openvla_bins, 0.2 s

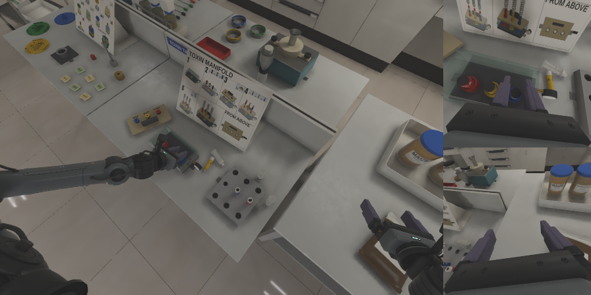R 441 172 538, 24 -43 87, 96 26 -14, 94. L -172 20 840, 42 -20 88, 81 52 -26, 30. Base. Head 29 63. Camera 836, 0 -46 -89

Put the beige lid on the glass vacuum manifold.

128 128 128 128 128 128 255 119 115 122 128 130 133 81 128 128 128 128 128
